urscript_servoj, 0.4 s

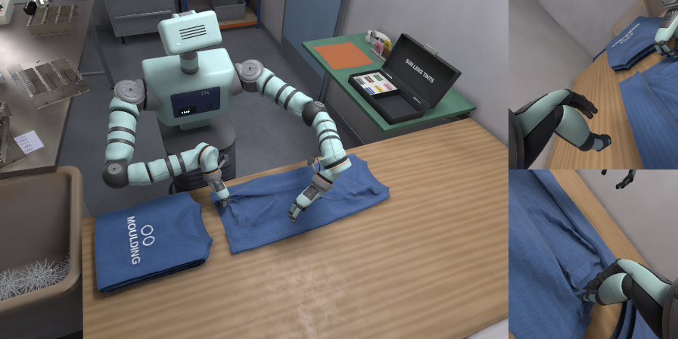R joints 80 37 -74 117 70 -106 120, 470 -1 25, 0 0 -100, 98 18 0, 0, tips 12 34 105, 18 43 106, 4 40 106. L joints 83 51 -47 60 129 -84 -21, 670 192 152, 4 -10 -99, -41 91 -11, 41, tips 13 -13 104, 18 -66 105, 4 -66 105. Torso joints 175. Base. Camera 1125 -154 985, -61 25 -75, 35 94 3
servoj([1.3954, 0.6392, -1.2846, 2.0439, 1.2192, -1.8451, 2.0939]) # right
rq_move(255) # right
set_thumb([0.012, 0.034, 0.105]) # right
set_index([0.018, 0.043, 0.106]) # right
set_middle([0.004, 0.040, 0.106]) # right
servoj([1.4421, 0.8891, -0.8138, 1.0387, 2.2477, -1.4580, -0.3721]) # left
rq_move(126) # left
set_thumb([0.013, -0.013, 0.104]) # left
set_index([0.018, -0.066, 0.105]) # left
set_middle([0.004, -0.066, 0.105]) # left
set_torso([0.175])
set_base([0.000, 0.000, 0.0000])

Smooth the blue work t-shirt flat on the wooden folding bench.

servoj([1.3957, 0.6432, -1.2844, 2.0469, 1.2186, -1.8460, 2.0927]) # right
rq_move(106) # right
set_thumb([0.013, 0.007, 0.104]) # right
set_index([0.018, 0.072, 0.104]) # right
set_middle([0.003, 0.066, 0.105]) # right
rq_move(127) # left
set_thumb([0.013, -0.012, 0.104]) # left
